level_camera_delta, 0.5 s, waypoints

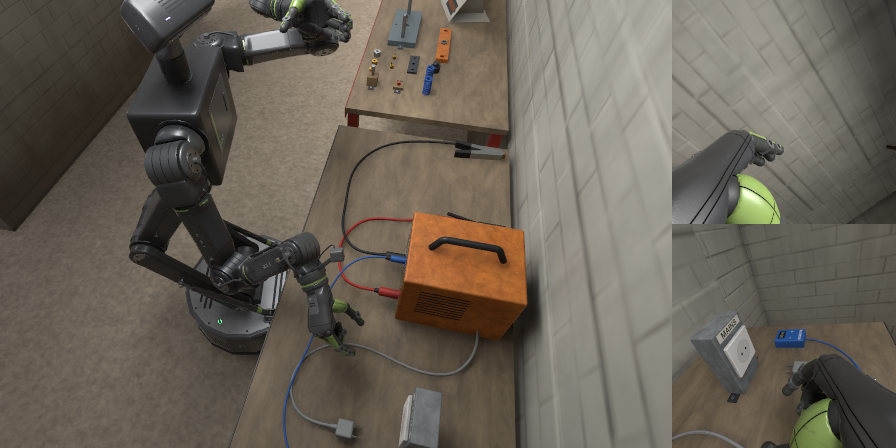R 34 870 346, 70 69 -19, -30 4 -95, 35, tips 15 12 124, 15 82 125, 6 44 74, -10 40 66, -21 39 60. L -43 407 778, 6 -8 -99, -100 6 -7, 96, tips 15 12 123, 21 -106 124, 4 -106 125, -13 -107 122, -28 -104 102. Camera 1848, -1 80 60, 100 1 0

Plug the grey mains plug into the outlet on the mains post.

R439574345496492502499t500500500m500500500r500500499l501500500 L500500500500500500500
